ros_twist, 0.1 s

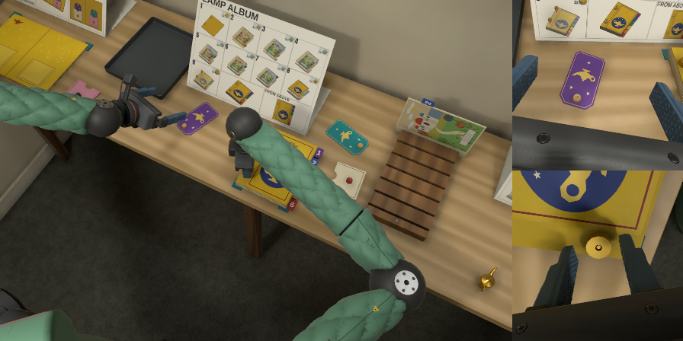R 732 0 51, 0 0 -100, -92 -39 1, 42. L 738 249 180, 80 -19 -58, -23 -97 0, 110. Base. Camera 229 -347 1193, 39 25 -89, 49 -87 -3

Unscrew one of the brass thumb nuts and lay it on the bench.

right_twist: {linear: {x: 0.003, y: 0.000, z: -0.017}, angular: {x: 0.00, y: -0.01, z: -0.06}}
right_gripper: {position: 0.042}
left_twist: {linear: {x: 0.000, y: 0.000, z: 0.000}, angular: {x: 0.00, y: 0.00, z: 0.00}}
left_gripper: {position: 0.110}
cmd_vel: {linear: {x: 0.000, y: 0.000}, angular: {z: 0.00}}
